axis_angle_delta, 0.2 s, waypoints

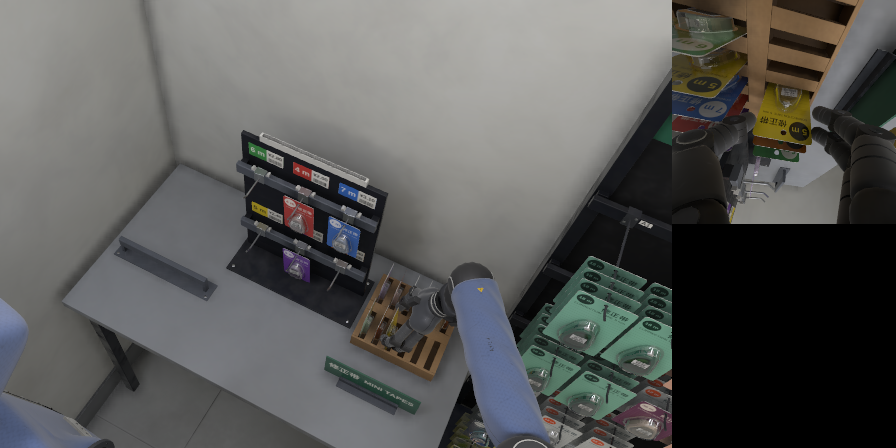R 759 -418 117, -2 42 -91, -99 -16 -6, 73, tips 0 -48 176, 15 47 178, -15 48 178. Base. Camera 31 -493 1533, 53 20 -82, 45 -89 8

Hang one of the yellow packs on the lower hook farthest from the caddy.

gripper: 5.5; thumb: 0.0 0.5 -0.1; index: 0.0 -0.3 -0.1; middle: 0.0 -0.6 -0.1
base: 0.0 0.0 0.0
